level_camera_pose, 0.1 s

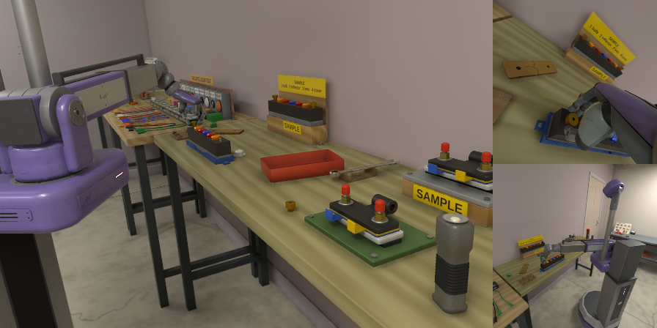R -228 295 1588, 0 100 -1, 99 0 10, 26, tips 14 28 121, 25 69 123, 6 68 122, -8 29 70, -17 30 61. Base. Camera 387, -2 29 96, 100 8 0
R443574647500600499599500510026t500500500i500500500m500500500r500500500l500500500 B500500500

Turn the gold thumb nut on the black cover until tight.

R443574647500600500582500557027t500499500i499501500m500501500r499501503l500500504
